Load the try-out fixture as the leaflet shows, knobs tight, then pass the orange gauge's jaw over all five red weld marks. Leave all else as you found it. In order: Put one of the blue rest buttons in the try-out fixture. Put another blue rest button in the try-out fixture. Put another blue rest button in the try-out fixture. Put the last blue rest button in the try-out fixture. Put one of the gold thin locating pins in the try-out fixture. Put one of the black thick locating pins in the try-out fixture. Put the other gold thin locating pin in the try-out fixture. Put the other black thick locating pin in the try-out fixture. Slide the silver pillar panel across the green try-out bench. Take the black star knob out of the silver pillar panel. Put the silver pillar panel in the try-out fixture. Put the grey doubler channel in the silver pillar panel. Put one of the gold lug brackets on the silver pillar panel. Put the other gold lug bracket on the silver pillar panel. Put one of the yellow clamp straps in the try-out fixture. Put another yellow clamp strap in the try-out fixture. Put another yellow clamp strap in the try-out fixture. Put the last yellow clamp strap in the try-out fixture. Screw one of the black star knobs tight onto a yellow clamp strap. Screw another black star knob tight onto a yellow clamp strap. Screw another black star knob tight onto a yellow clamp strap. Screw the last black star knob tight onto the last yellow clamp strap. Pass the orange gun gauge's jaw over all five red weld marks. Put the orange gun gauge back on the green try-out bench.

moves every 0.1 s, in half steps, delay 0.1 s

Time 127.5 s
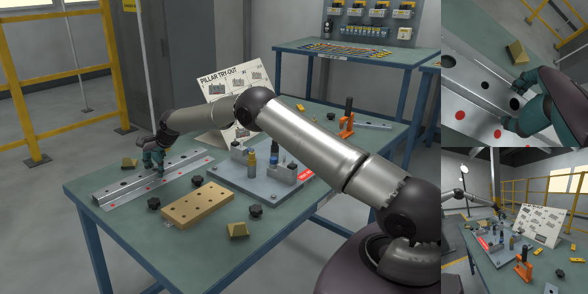C527 R439649504500600500431500572040t515519624i523574625m507574625r490542556l478541551e519567426

R504486500
R504462500
R504430500
R504380500501502503500
R505342498
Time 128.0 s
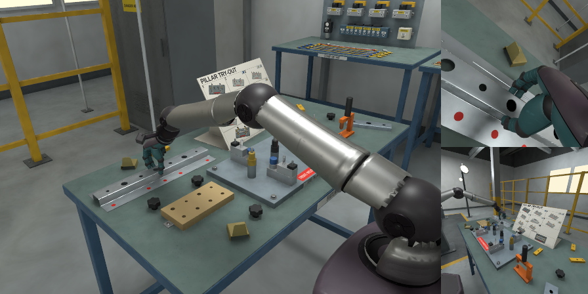C527 R439641505500600500431500572008t517540620i522562623m506563622r490542556l478542551e520562425

R513336498t501514495i500491498m499491498r500501500
R517332502t500507499i500492499m500494500
R521358503t497484508i502505503m500504505r500498510l501497509
R518408501t498486508i501504503m501504505
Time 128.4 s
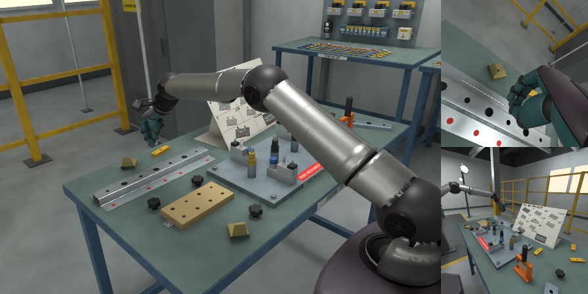C527 R441615505499600500431499573000t517547619i523558623m506556622r490542558l478540553e524553423

R510456499t498491505i501501502m500501503
R505486498t500501502m500497501
Rt500505500i500495500m500495500
Rt500505500i500495500m500495500
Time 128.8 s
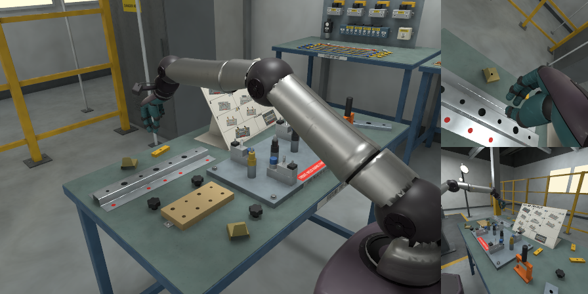C527 R442610505500600500431500573004t515539625i524559625m506557625r490541566l479539560e525551423

R503506499t500490500i500507500m500509500
R499532497t500476500i500518500m500520500
R496564498t500469500i500525500m500526500
R493604496i500521500m500519500
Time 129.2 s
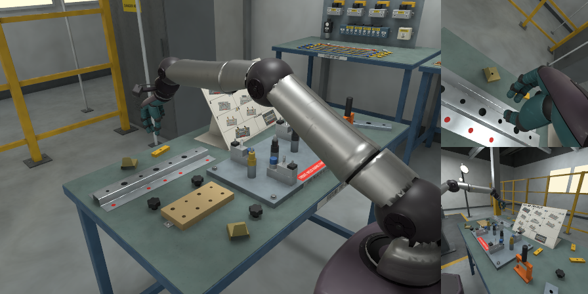C527 R442614505500600500431500573039t515519625i524574626m506574625r490541566l479539560e524552423

R490624497m500513500
R490624497
R493602496t500498500i500502500
R497562496
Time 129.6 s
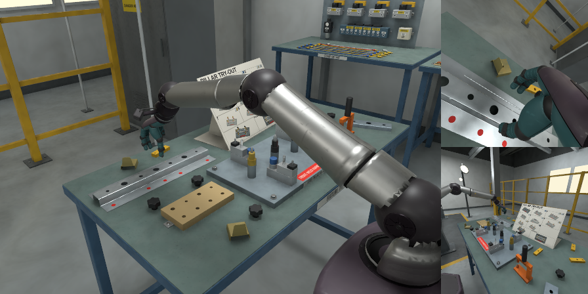C527 R440633504500600500431500573063t515508625i524586625m506586625r490541566l479539560e521559425

hold
R501508498
hold
hold
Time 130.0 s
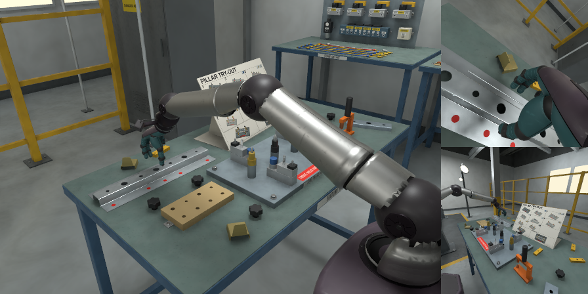C527 R440637504500600500431500573064t515507625i524586626m506586625r490541566l479539560e521560425

hold
R503522499500498500500m500499500
R504546500t500507500i500497500m500496500r500500499l500501499
R504566500t500504500r500500501l500501500
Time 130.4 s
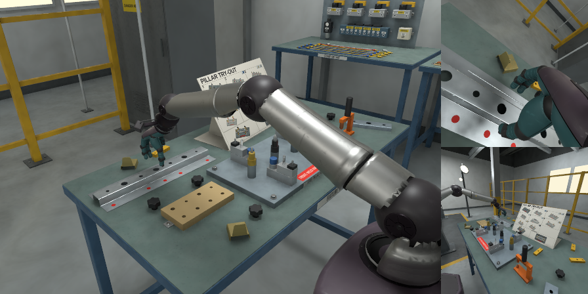C527 R440641504500600500431500572059t515510625i524585626m506584625r490541565l479539559e520562425

R502568501t500507500i500496500m500496500r500500499l500500499
R503552499t500503500i500496500m500496500r500500501l500500501
R503532499t500503500i500495500m500495500
Rt500503500i500495500m500495500
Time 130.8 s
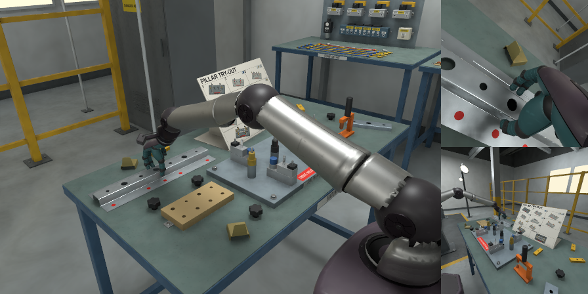C527 R440649504500600500431500572051t515514625i524580626m506579625r490540566l478539560e520566427

Rt500504500i500495500m500495500
Rt500504500i500495500m500495500
Rt500504500i500495500m500499500
Ri500498499m500498499
Rt501515497i499493499m500492498r500500498l501500498
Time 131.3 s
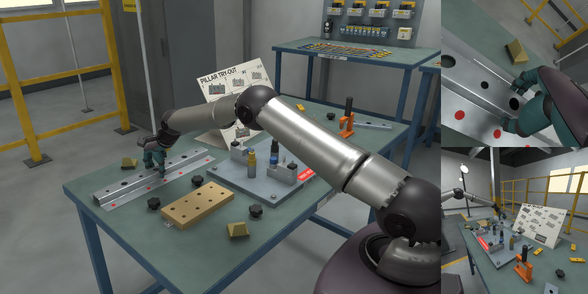C527 R440649504500600500431500572043t515518625i524576625m506576625r490541566l478539560e519567427

Rt502526493i498487497m500487496r500500497
Rt503531491i498484497m499484495l501500497
Rr500500497
Rt503530491i499482496m499483495r500500497l501500497
Rr500500497
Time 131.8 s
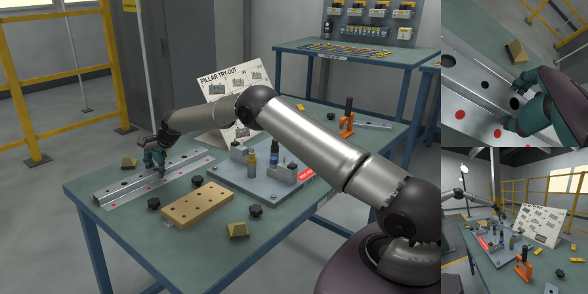C527 R440649504500600500431500572040t515520624i524575625m506575625r490540563l479539557e519567427

Rt503531491r500500497l500500498
Ri498483496r500501497l500500498
R503496499
R503488499r500501497l500501498
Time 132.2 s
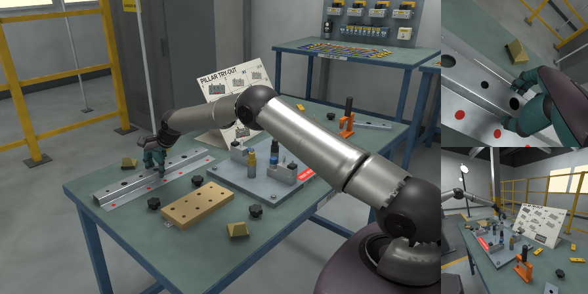C527 R440649504500600500431500572040t515520625i524575625m506575625r490541559l479539554e519567427

R503464499
R503432499
R503382499502500501500r500501499l500501499
R506340501
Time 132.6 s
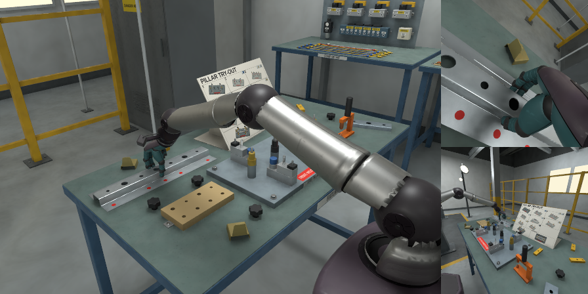C527 R440645504500600500431500572032t515524624i523571625m506571625r490541557l478540552e521562426

R513334498t502517493i499490498m500490497r500501499l500501499
R517334502t500507498i499493499m500493499r500501499
R520360502t497484508i501505503m501504505r500498510l501498508
R516408500t498485508i501503503m501504506
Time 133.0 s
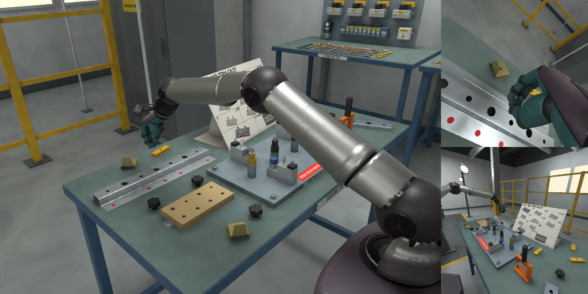C527 R441619505500600500431499572000t517549617i522558623m505555620r490542556l478541551e524553423

R512456500t498490506i501502502m501502504
Rt500501502i501498501m500497501
Rt500505500i501496500m500494500l500500501
Rt500506500i500495500m500494500
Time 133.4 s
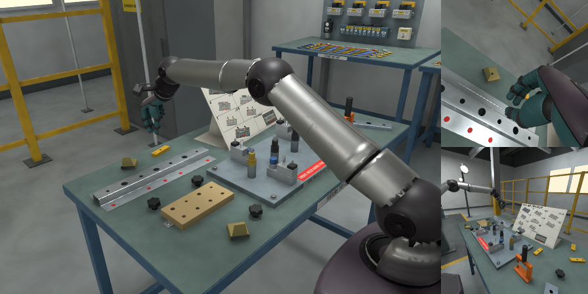C527 R443611505500600500431500572006t515538625i524560626m506557626r490540566l479539559e525551423

R503506499t500491500i500506500m500509500
R499530497t500477500i499515500m500523500
R495564497t500468500i500528500m500528500
R491602495
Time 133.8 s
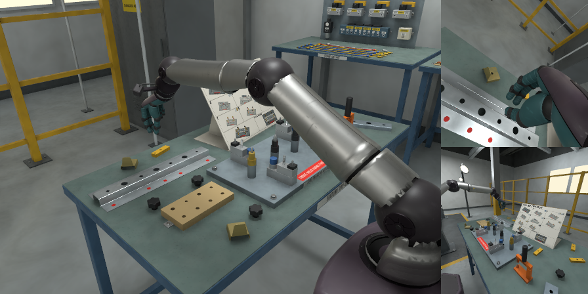C527 R442613505500600500431500572029t515525625i523568626m507570626r490540566l479539560e525552423

R491622495500502500500m500512499
R491622495t500496499
R493600496
R497562496
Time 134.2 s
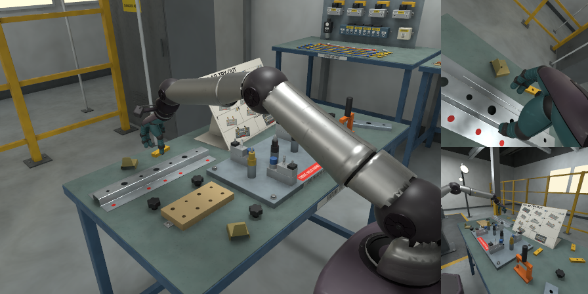C527 R441631504500600500431500573063t515508625i524586625m507586625r490540566l479539560e521559425

R499530497
hold
hold
hold
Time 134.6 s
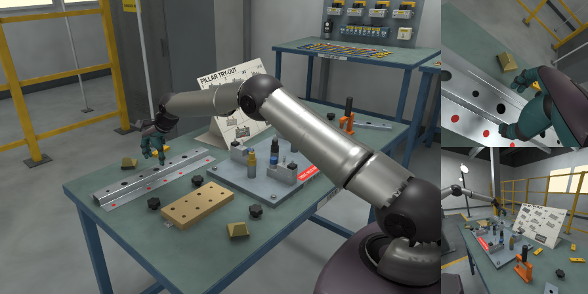C527 R440637504500600500431500573064t515507624i524586625m507587625r490540566l479539560e521560425

R503524499t500503500i500498500m500498500
R504548500t500505500i500499500
R504568500t501511500i500496500m500496500r500500498l500500498
R503568499t500504500i500498500m500498500r500500499l501500500
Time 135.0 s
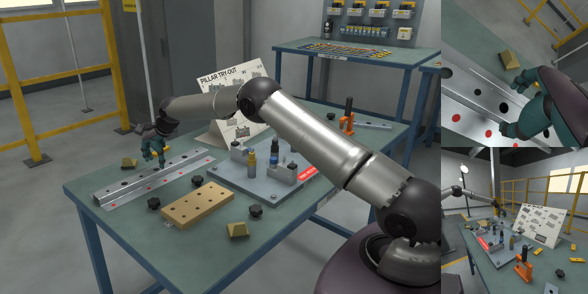C527 R440642504500600500431500573056t515513624i524584625m507584625r490540566l479539559e520563426

R503550499t501512499i499493500m500493500r500500498l500500499
R503530499t500503500i500495500m500495500r500500501l500500501
R503512499t500503500i500495500m500495500
Rt499497500i500495500m500495500
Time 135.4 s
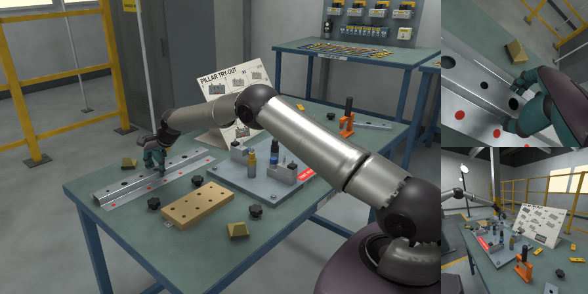C527 R440649504500600500431500573045t516518624i524578626m507578625r490540566l479539559e519566426

Ri500495500m500495500
Ri500499500m500499500
Rt501512499i500495499m500496499r500500499l500500499
Rt502524495i499489498m499490497r500500497l501500497
Rt503531491i499484496m499485495
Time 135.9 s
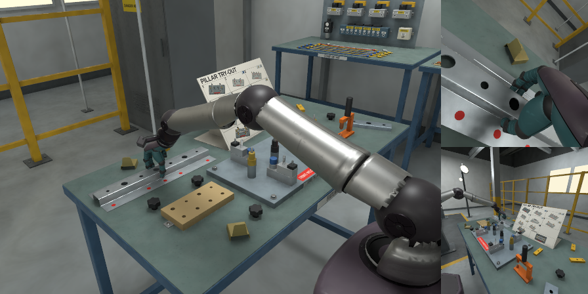C527 R440649504500600500431500573042t515519624i524575625m507576625r490540565l478539559e519566427

Rt502529492r500500497l501501497
Rt503530491i498483496m500484495r500500497l501500498
Rr500500497l500500498
Rr500500497l500500498
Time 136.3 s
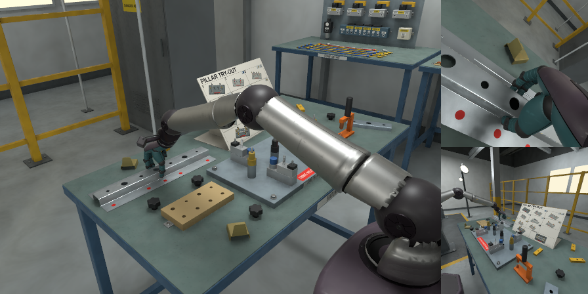C527 R440649504500600500431500573040t515520624i524575625m507575625r490540561l479540555e519566427

hold
Rr500501497l500501498
R503496499
R503488499
